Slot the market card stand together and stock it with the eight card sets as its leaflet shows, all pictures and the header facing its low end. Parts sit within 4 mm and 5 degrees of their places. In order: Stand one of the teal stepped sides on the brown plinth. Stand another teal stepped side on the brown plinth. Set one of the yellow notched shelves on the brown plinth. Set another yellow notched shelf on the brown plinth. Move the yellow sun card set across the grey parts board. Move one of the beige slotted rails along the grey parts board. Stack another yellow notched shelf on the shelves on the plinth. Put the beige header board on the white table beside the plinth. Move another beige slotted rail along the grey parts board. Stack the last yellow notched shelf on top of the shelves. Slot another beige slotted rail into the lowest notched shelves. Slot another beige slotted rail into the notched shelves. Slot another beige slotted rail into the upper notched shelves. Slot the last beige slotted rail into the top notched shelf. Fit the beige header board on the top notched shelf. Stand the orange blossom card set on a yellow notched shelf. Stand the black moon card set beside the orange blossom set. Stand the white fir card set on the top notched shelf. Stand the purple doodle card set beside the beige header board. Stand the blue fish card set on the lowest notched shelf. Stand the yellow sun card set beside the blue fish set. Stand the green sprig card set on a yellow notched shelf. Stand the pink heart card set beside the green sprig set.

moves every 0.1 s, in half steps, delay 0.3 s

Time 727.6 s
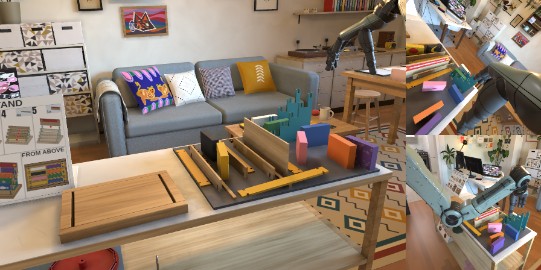C520 R612539501500600500434500575115t519487648i527625649m505626650r484626645e622526410

hold
R491506508t500503501i500496501m500496500r500496500
R479514523501502498500t500507501i500493501m500493500r500493500
R464522539504506495500t500510501i500491500m500490500r500490500
R450532550504510493500t500511500i500491500m500489500r500490500
R442538558507512492500t500510500i500490500m500489500r500490500
R438538561509514490500t500510500i500490500m500489500r500489500
R438540561510514488500t500511500i500489500m500490500r500489500
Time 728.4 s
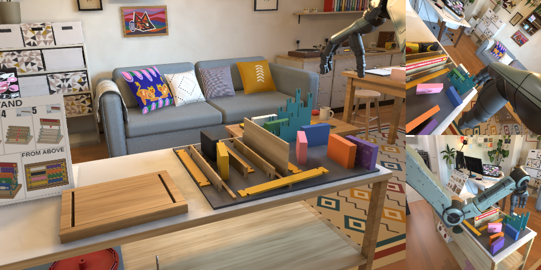C520 R606543508502600501436501577101t520496649i527616650m505617650r484617645e620525411

R440542562512514489500t500511500i500489500m500489500r500489500
R443548559511514491500t500511500i500489500m500489500r500489500
R449552552510512493500t500510500i500489500m500489500r500489500
R462552539508508494500t500509500i500490500m500489500r500489500
R474548524507506496500t500509500i500489500m500489500r500489500
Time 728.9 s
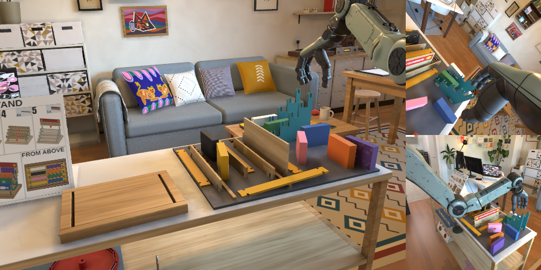C520 R588556526514599506448502585064t520514649i527597650m505598650r484598645e608522417

R486544513507504498500t500509500i500494500m500494500r500495500
R495540503t500509500i500494500m500495500r500495500
R500526500t500503500m500496500r500496500
R500510500i500499500m500499500
Rt500504499i500496499m500498499
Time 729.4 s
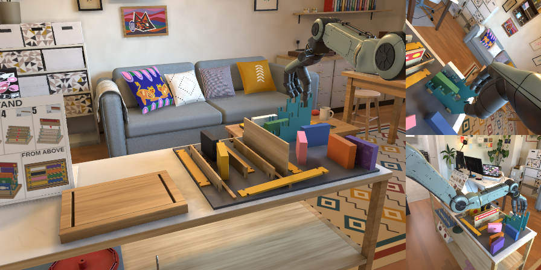C520 R582569533518598510452500588036t520528649i527584650m505584650r484585645e603520418

Rt500502500i500499500m500499500
Rt500503500i500498500m500499500
Rt500505499i500497500m500498500
Rt500499500i500501500m500500501
Rt500498500m500501500
Rm500501500
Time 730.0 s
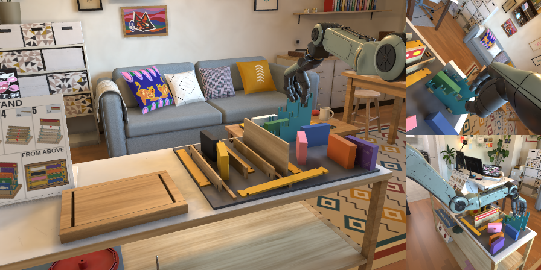C520 R582570533518598510452499588029t520532649i527580650m505581650r484581645e603521418

hold
hold
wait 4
R502518501
R502536501501502498500
R502544501
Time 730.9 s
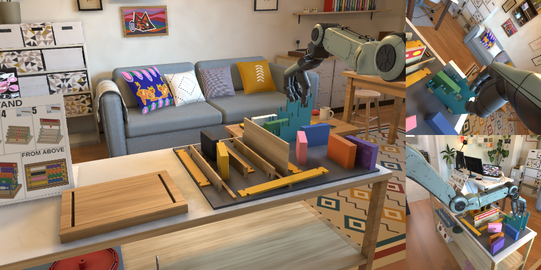C520 R582570533518598510452499588030t519531649i527581650m505581650r484581645e603521418

R500546500500500500500
R501546498
R501542498
R500534500
R500522500
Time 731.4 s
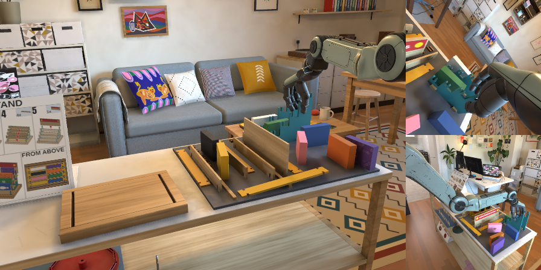C520 R582582533518598510453500588030t519531649i527581650m505581650r484581645e603521418

R500510500
hold
hold
Rt500502500i500498500m500498500r500498500
Rt500505500i500495500m500495500r500495500
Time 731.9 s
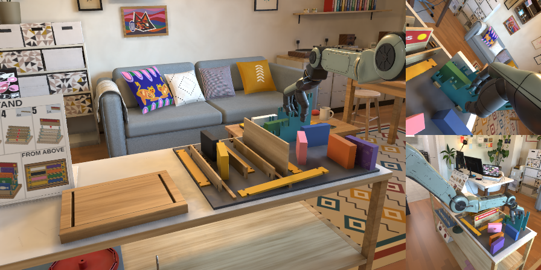C520 R583588533518598510453500588030t519531649i527581650m505581650r484581645e603520418

Ri500495500m500495500r500495500
Rt500504500i500495500m500495500r500495500
Rt500504500i500495500m500495500r500495500
Ri500495500m500495500r500495500
Rt500504500i500494500m500495500r500495500
Rt500504500i500494500m500495500r500495500
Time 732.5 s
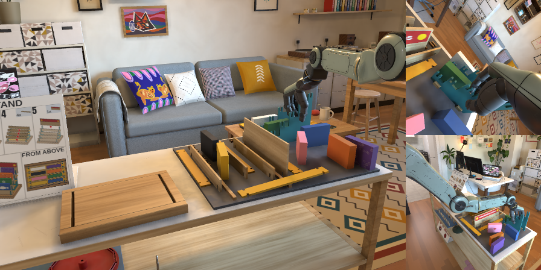C520 R583588533518598510453500588018t520537649i527574650m505574650r484574646e603520418

Rt500504500i500494500m500495500r500495500
Rt500504500i500494500m500495500r500495500
Rt500504500i500495500m500495500r500495500
Rt500504498i500496498m500499499r500494500
Rt501514495i499491496m500498498
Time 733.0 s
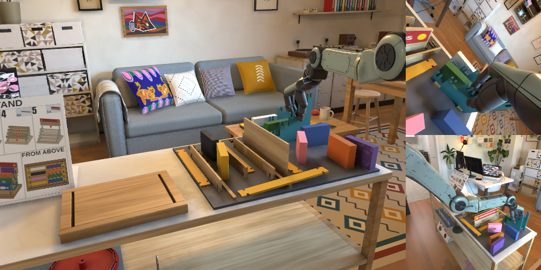C520 R583588533518598510453500588005t520542649i527566651m505566650r484566646e603520418

Rt502523491i499486494m500496497
R500500500t502525490i499484493m500495497
Ri499483493m501494498r501495498
Rt502523491
hold
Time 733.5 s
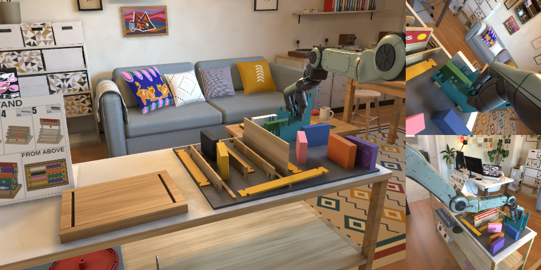C520 R583588533518598510453500588000t520545648i527566650m505564649r484561646e603520418

Ri501483493m500495497
R500498500
R498490499
R498480499
R500466500
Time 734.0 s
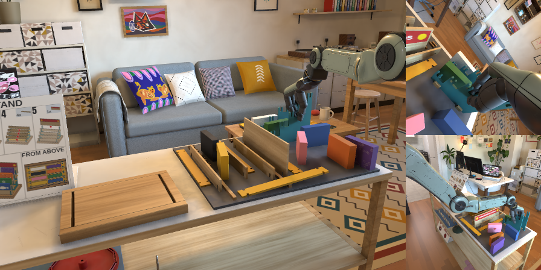C520 R583588533518598510453500588000t521545648i528565650m506563649r484560645e603520418

R501458498
R500460500
R500468500
R500482500
R500494500
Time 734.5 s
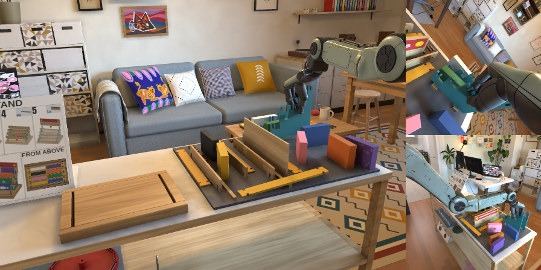C520 R582579533518598510453499588000t521545648i528565650m505563648r484560645e603521418

hold
hold
R500480500
R500460500
R500440500
R500430500
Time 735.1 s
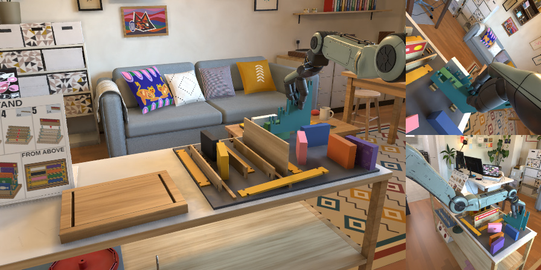C520 R582575533518598510453500588000t521545648i528565650m505563648r484560645e603521418

R500424500
R500430500
R500446500
R500464500
R499480502
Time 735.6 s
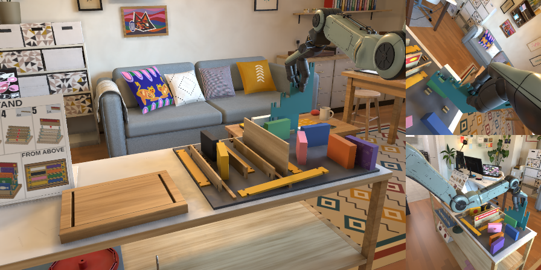C520 R582556533518598511453499588000t521545648i528565650m505563648r484560645e603519420

hold
hold
hold
hold
Rt500524491m500496498 B501500504
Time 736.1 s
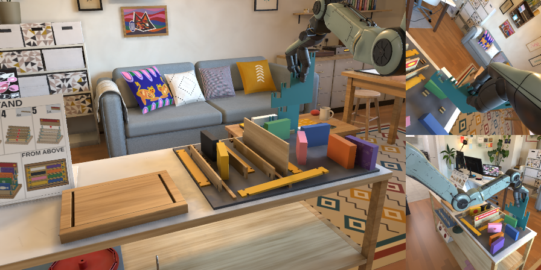C520 R582551533518598510453500588000t521545648i528565650m505563648r484560645e603518421

B502500511
B504500520
B506500527
R496500499 B507500534
R496500499 B508500541
R497500497 B509500547
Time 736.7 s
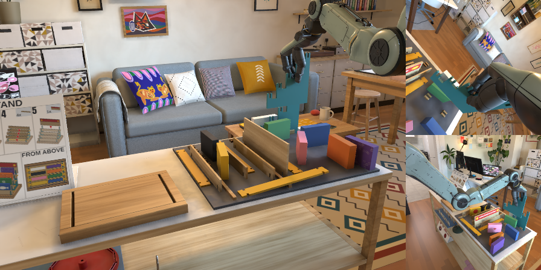C520 R576551532518598511450499587000t521545648i528565650m505563648r484560645e600518421

B510501552
B512501556
B513501559
B513501562
B513501564
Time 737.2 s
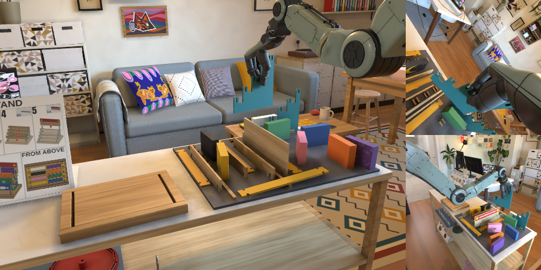C520 R536551523515598514435500576000t521545648i528565650m505563648r484560645e579518418

B513501565
R499498498 B513501565
B513501564
B512501561
B512501558
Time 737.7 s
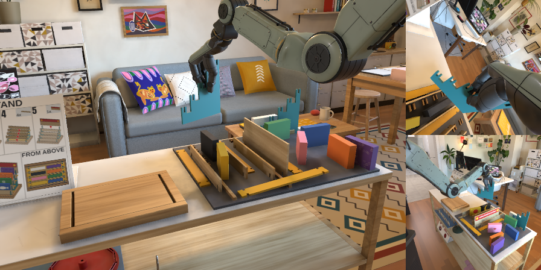C520 R489552500512598517418500557000t521545648i528565650m505563648r484560645e556518409

R502498501 B511501555
R502498501t499523491i498482493 B510501550
B509501545
B508501538
R502500501 B507501531
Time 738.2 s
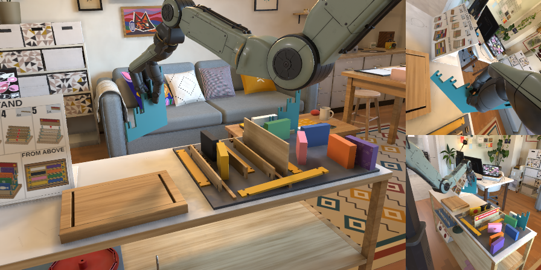C520 R451552469508598520407500537000t521545648i528565650m505563648r484560645e538518396

B505500524
R501498502 B503500517
R503498503 B502500510
R503498503
hold
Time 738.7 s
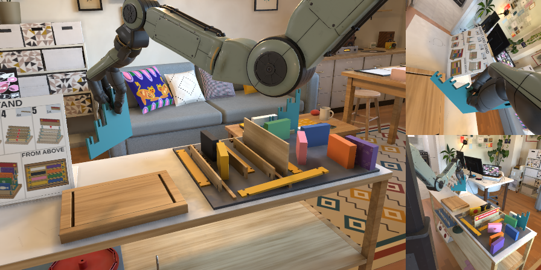C520 R434552449505598520403500525000t521545648i528565651m505563648r484560645e530518388

hold
hold
R500502500
R500514500e500514500
R501530498e500532500
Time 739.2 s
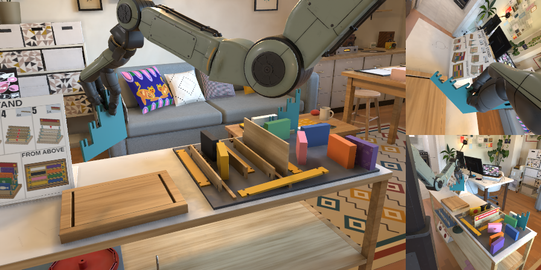C520 R433551448505598520403500524000t521545648i528565651m505563648r484560645e530518388

R501542498e500542500
R500550500e502544499
R500548500e502542499
R500540500e500540500
R500536500e500540500
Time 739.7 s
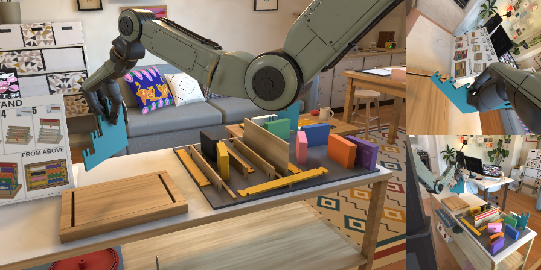C520 R433561448505598520403500524000t521545648i528565651m505563648r484560645e530526388

R500540500e500540500
R500538500e500540500
R500530500e498538501
R500514500e498526501
hold
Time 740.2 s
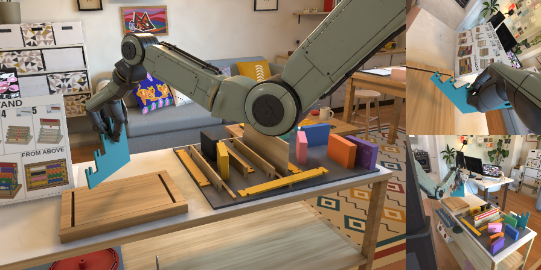C520 R433573448505598520403500524000t521545648i528565651m505563648r484560645e530538388

hold
hold
hold
R484496485498490499500
R463490470496478499500
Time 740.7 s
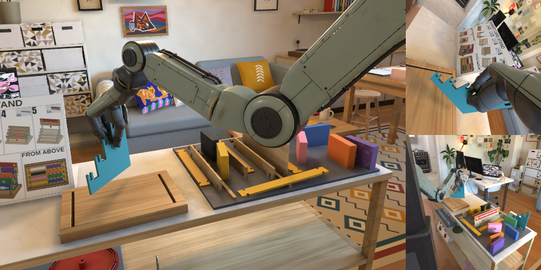C520 R433574448505598520403500524000t521545648i528565651m505563648r484560645e530541388

R451484461496464501500t498523491i498482492r500496498
R444482455495452503500
R446484455495448503500
R448488458495448503500
R447498460495450503500
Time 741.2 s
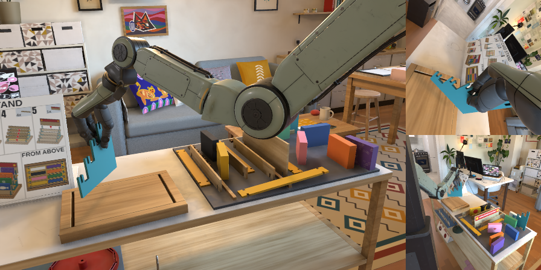C520 R423572439500598518400500498000t520545648i527565650m505563648r484559645e524535390

R451508461495454503500
R465524471497464503500
R480534484499476504500
R492536491499488502500
R499532498499496502500
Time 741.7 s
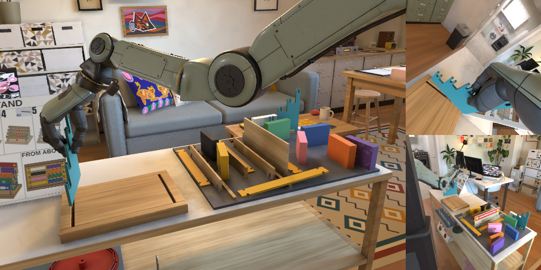C520 R409573429491599513411498455000t520545648i526565650m505563648r484559645e513521395

R501520498
R502506501
hold
hold
hold
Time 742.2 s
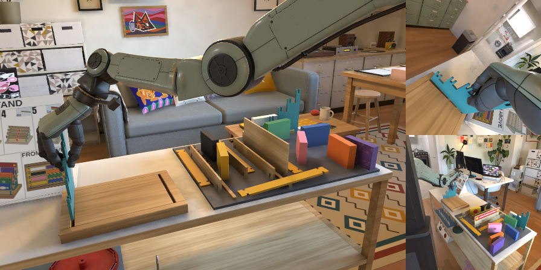C520 R408580427489599512413497450000t520545648i526565650m505563648r484559645e512519396

R499500498498500499500
R499498498
R499496498498498499500
R499496496498498499500
R499498498498500499500
hold
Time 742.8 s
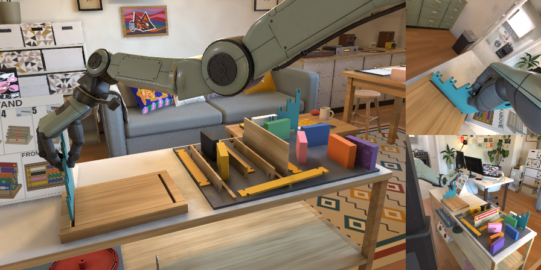C520 R408580427490599511414496450000t520545648i526565650m505563648r484559645e511518396

hold
hold
R501504498
R501508498
R501510498
R500510500
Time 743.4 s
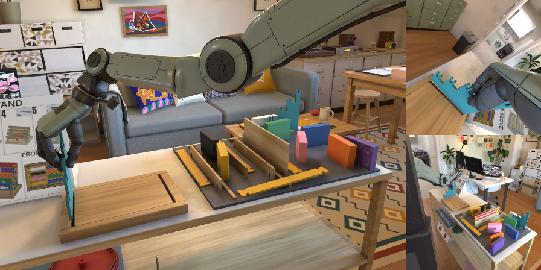C520 R408580427490599510414496450000t520545648i526565650m505563648r484559645e511518397

R500510500
R500510500m501497499
R499508504
R498504506
R499504502502500501500
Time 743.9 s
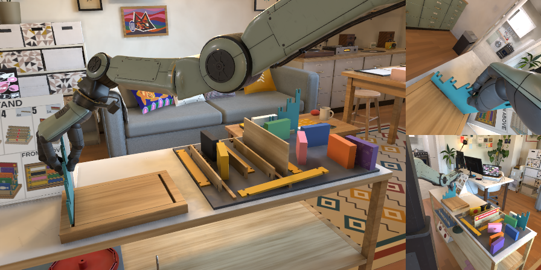C520 R408583427490599510414496450000t520545648i526565650m505563648r484559645e510517397

R503504497506500502500
R504506493508500502500
R502508492505500504500
R502510494
R501510498502500501500
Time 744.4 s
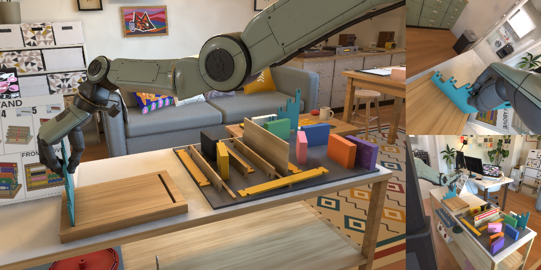C520 R408584427489599513414497450000t520545648i526565650m506563649r483559645e512520395

R500508500
R500506500
R500504500
hold
R502500501
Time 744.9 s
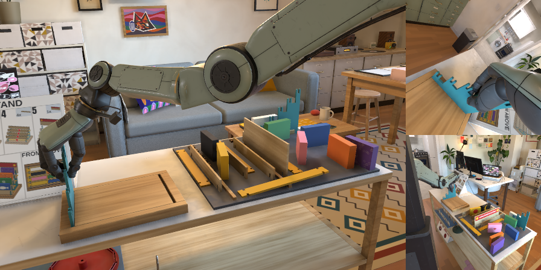C520 R408587426488598515414497449000t520545648i526565650m506563649r483559645e512521394

hold
Rt499517494i500486494m500498499r501497499
Rt500506498i500495498m500499499r500499500
Rt500499500i500501500m500501500r500501500
hold
Ri500501500m500501500r500501500
Rt500499500m500501500r500501500
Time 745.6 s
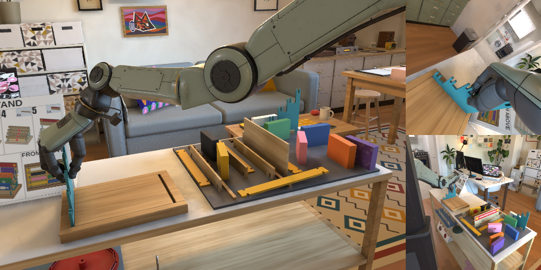C520 R408587426488598515414497449001t520544648i526565650m506563649r484560646e512521394

Rt500497500i500503500m500503500r500503500
Rt500493499i500508499m500508500r500508500
Rt500492500i500512500m500511501r500514501
Rt500495501i500508500r500511500
Rt500499501i501503500r500508500
hold
